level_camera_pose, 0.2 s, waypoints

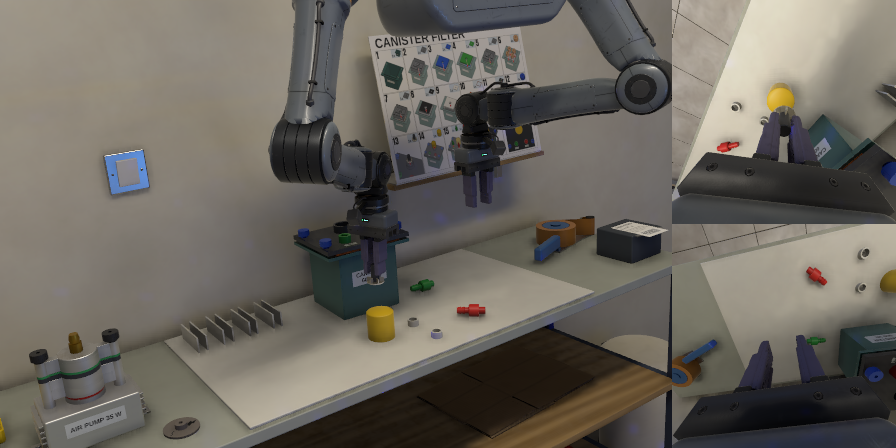R 289 413 1561, 0 100 0, -85 0 -52, 34. L 35 489 1379, -4 100 0, -80 -3 60, 16. Base. Camera 651, -3 27 96, 100 9 0
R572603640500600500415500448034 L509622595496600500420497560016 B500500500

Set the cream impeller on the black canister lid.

L507614605495600500425496565010
